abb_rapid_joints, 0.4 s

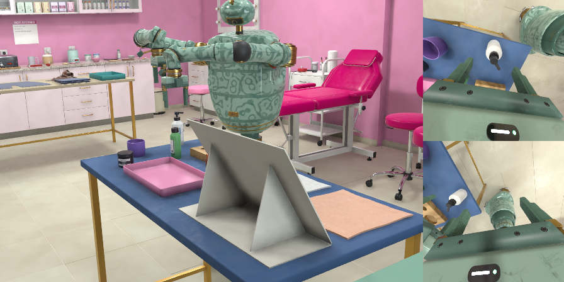R joints 128 55 -103 120 -107 111 -123, 415 -238 266, 0 0 -100, -51 -86 0, 110. L joints 107 -4 -96 69 132 -105 -6, 497 -77 186, 0 1 -100, -93 37 0, 86. Torso joints 291. Base. Camera 2075 1253 527, -79 -57 -24, -58 81 -3
T_ROB_R: MoveAbsJ [127.6,55.1,-103.3,119.7,-107.1,110.8,-122.6], vmax, fine, tool0;
T_ROB_R: g_MoveTo 110.0;
T_ROB_L: MoveAbsJ [106.7,-4.4,-95.9,69.2,132.2,-105.1,-5.9], vmax, fine, tool0;
T_ROB_L: g_MoveTo 85.9;
Set_torso [291.1];
Set_base [0.0,0.0,0.0];

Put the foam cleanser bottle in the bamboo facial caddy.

T_ROB_L: MoveAbsJ [99.0,-4.5,-98.3,69.4,122.5,-99.1,-7.7], vmax, fine, tool0;
